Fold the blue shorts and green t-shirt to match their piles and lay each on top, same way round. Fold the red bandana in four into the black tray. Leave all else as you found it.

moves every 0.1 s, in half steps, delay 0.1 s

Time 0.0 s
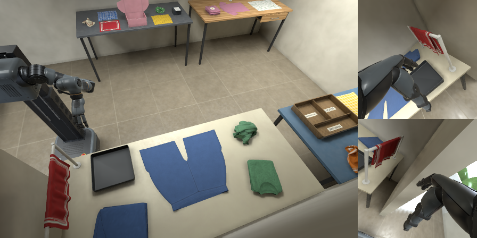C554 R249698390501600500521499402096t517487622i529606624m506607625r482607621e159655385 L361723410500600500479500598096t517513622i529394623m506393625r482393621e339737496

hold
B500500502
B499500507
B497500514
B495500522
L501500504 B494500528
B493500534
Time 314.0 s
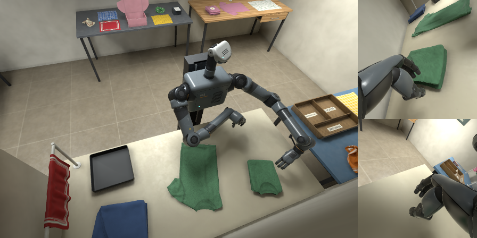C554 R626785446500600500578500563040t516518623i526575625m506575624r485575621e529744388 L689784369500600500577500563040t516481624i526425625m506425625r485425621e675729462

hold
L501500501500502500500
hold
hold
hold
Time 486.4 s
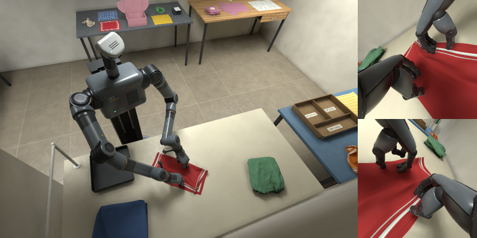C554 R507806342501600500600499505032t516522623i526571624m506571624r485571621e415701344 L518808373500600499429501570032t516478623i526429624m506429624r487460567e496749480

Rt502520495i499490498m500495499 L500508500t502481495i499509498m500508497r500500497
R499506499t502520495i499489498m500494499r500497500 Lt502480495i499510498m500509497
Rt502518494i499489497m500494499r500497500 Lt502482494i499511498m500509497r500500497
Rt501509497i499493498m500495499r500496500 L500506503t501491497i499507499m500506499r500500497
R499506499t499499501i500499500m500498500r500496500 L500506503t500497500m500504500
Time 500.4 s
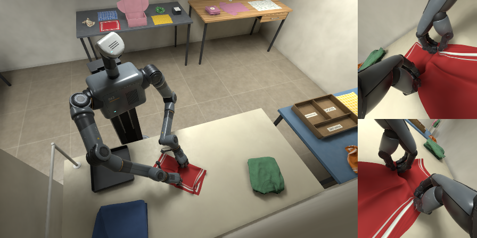C554 R505807343504600500600496506004t518543619i525562623m506565623r486564621e409705342 L516808373503600496429505571003t518456619i525439623m506434623r486435621e493750481

Rt499493502i500503501 L500512503t499507503i500498501r500504500
R497512497t499494502m500501501r500499500 Lt499507502r500502500
Rt499491502i500504501m500502501r500502500 L500514503t499509503i500496501m500499501r500499500
Rt499489503i500504502r500505500 Lt499513503i500495501r500495500
Rt499488503i500505502r500505500 L500512503t499514503m500498501r500495500
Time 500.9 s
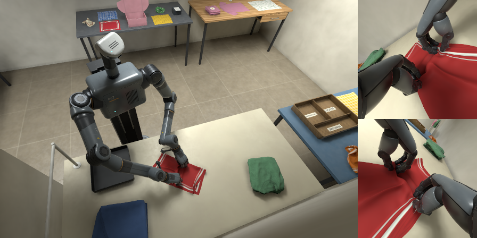C554 R505807343504600500600496506009t518538621i525563623m506565623r486563621e409705342 L516808373503600496429505571009t518461621i525437624m506435624r486437621e493750481

R497512500t499487503m500503502 Lt499515503i500496501r500496500
Rt499486503i500505501 Lt499515503
Rt499491502i500502501m500499501r500498500 Lt499509502i500501500m500502500r500501500
R496512499t499494501m500501500 Lt500502501m500501500r500506500
Rt500500501i500497499m500499499r501494500 L500514503t500496499i500504499m500502499
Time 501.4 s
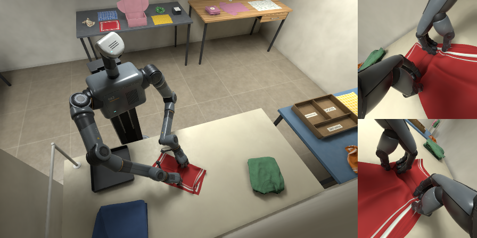C554 R505806343504600500600496506016t517533622i525566625m506565625r486565621e409704342 L516808373503600497429504571017t517468622i525434625m506434625r486435621e493750481

Rt500505499i500495498m500498499 L500512503t501492498i500505498m500502499
Rt501512497i499491498m500496499 Lt501485495i499509497m500504498
Rt502519493i499488496m500494498 Lt503477491i499513496m500507498
Rt504527487i499484494m500491497r500499500 Lt503474487i499515494m500508497
Rt504525487i499484493m500492497r500498500 L501508501t503476487i499515494m500509497r500501500
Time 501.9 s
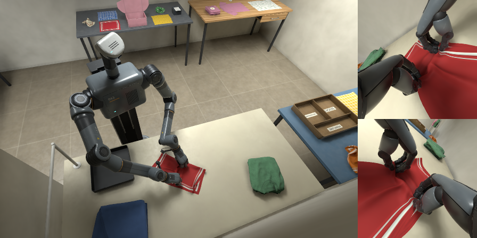C554 R505807343504600500600496506000t518543620i525558622m506560622r486560621e409705342 L516808373503600497429504571000t518456619i525441622m506438623r486439621e493750481

Rt503522488i499485494 Lr500502500
R497510497t503520490i499486495m500494498r500498500 L501510504t503478489i499515495r500503500
Rt503518492i499487496r500498500 Lt503480491i499514495m500507498
Rt502516493i499488496m500495499 L503512503t502482492i499513495r500503499
R499512499t503521490i499484494m500493498r500498500 Lt503478489i499516494m500509497r500503499
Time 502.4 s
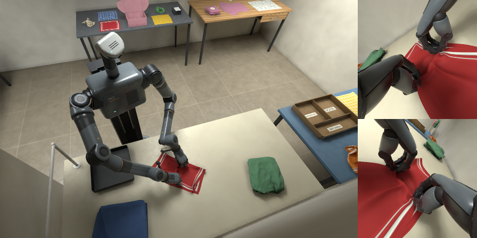C554 R505807343504600500600496506000t518544620i525559623m506560623r487557621e409705342 L516808373503600496430505571000t518456620i525440623m506439623r486441621e493750481

hold
Rt504526486i498481493m500491497 Lt504475486i498519493m500510497
Rt504527485i498480492m500490496r500499500 Lt504473485i498520492m500510496r500503500
R497512497 Lm500511496
Rt504528484i498480491m500490496r500499500 Lt504472484r500503499
Rt504529484r500499500 Li498520491r500503499
Ri498479491 L501512504i498521491
R497512497r500499500
Rm500489496 Lt504471484r500503499
Lm500511496
hold
Rr500499500 Lm500512495
Ri498478490 Lt504471483i498522490r500503499
R497510497 L503510503
R497506497 L503506503
R497498497 L501498504504498501500
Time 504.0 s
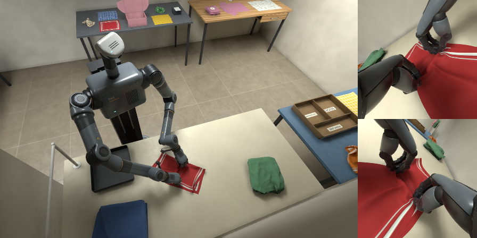C554 R505806343504600500600496506000t518544621i525559624m506558624r487554621e409705342 L516808373503600496430505571000t518456621i525440624m506441624r487443621e493750481

R497492497500502503500t505529483 L501490504
R496484499 L501482504r500502500
R497480500 L500478503
R499480499499500501500 L501480501
R499482499m500489495 L503480503503500500500
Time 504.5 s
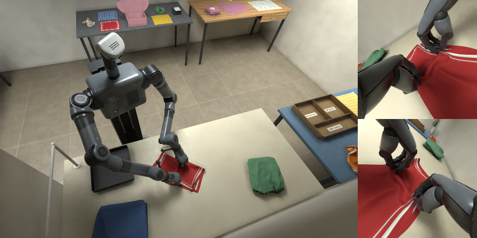C554 R505803343503600500600497505000t517545620i525559624m506558624r487553621e409700340 L516804373502600498429503570000t518455620i525440624m506441624r487445621e494750482

R500484497 L503482503
R500488497 L501488501i498523490
Ri498477490 L500492500
R499498499
Lt505471483
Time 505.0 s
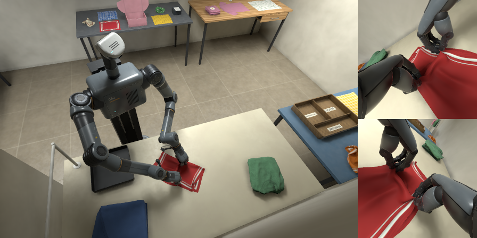C554 R505800343502600500600498505000t517545620i525559624m506558624r487553621e409697339 L516800373502600499429502571000t518455620i525440624m506441624r487446621e494750482

Rt506529483 Lm500512495
R500500497r500499500 Lr500501500
hold
Lt505470483m500512494
R500506500 L499508501
R503514503499500499500 L499516501497500500500
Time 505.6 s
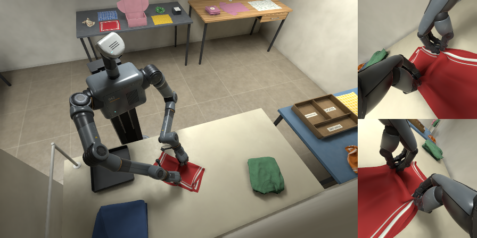C554 R505800343502600500600498505000t517545620i525559624m506558624r487553621e409698339 L516800373502600499429502571000t518455621i525440625m506441625r487447621e494750481

R504520504 L499522501i498524489
R503522506 L500524500t505470482r500501500
R501516504 L500520500
R500510506t506529484 L500514500
Rt504521490i499483493m500492497r500502500
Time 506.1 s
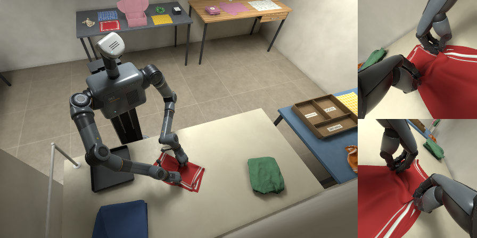C554 R505804344503600500600497505000t516545620i525558624m506558624r487553621e409703341 L516806373502600498429503570000t518455621i525440625m506441625r487447621e493750482

R500500500t502503499i499493498m500498499r500505500
Rt500490503i500501500m500501500r499507500
Rt500488503m500502500
Rt500488503i500502501r500504500
R500500500t500493501i500503500m500503500r500503500
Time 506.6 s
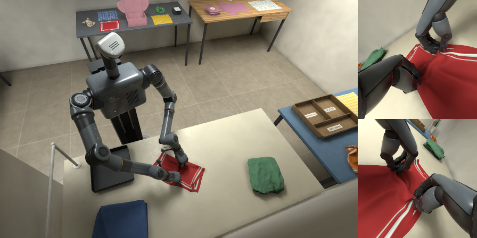C554 R505805344503600500600497505006t517536623i525559624m506559624r486559621e409703341 L516806373502600498429503570000t518455621i525440625m506441625r487448621e493750482

Rt500495500i500505500m500504500r500505500
R500498500t500499500i500502500m500502500r500502500
R499492501t500495500i501506500m500506500r499506500
R496488499t500498500i500502500m500503500r500502500
R494484494t500493500i501507500m500508500r499507500
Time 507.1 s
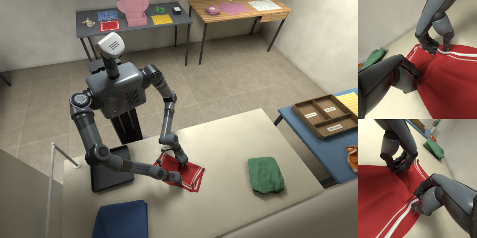C554 R505804344503600499600497505019t517529624i525564625m506565624r486565621e408702340 L516806373502600498429503570000t518455621i525440625m506441625r487448621e493750482

R490482493t500498500i500502500m500501500r500501500
R486484489t500493500i501506500m500506500r499506500
R486490486t500498500i500502500m500501500r500502500
R486498486t500493500i501507500m500507500r499507500
R487504487t500499500i500501500m500501500r500502500
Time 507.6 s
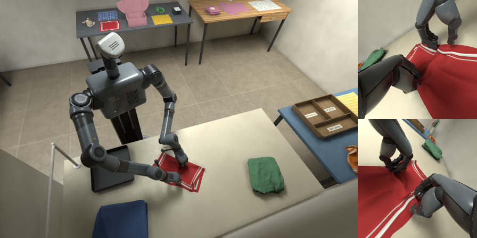C554 R502800341503600499600497505031t516523624i526570625m506571624r485571621e405698338 L516806373502600498429503570000t518455621i525440625m506441625r487448621e493750482

R493510493t500494500i501506500m500506500r499506500
R497512497t500492500i501508500m500508500r499508500
R500510500
R500508500
hold
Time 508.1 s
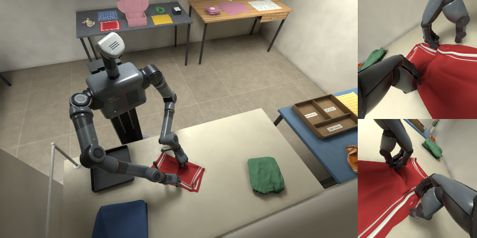C554 R501802340503600499600497505050t516514624i527580625m506580624r484580621e405700338 L516806373502600498429503570000t518455621i525440625m506441625r487448621e493750482

hold
hold
R504500504501498499500t500498500i500502500m500502500r500502500
R510502507t500495500i500504500m500504500r500504500
R507502507501500499500
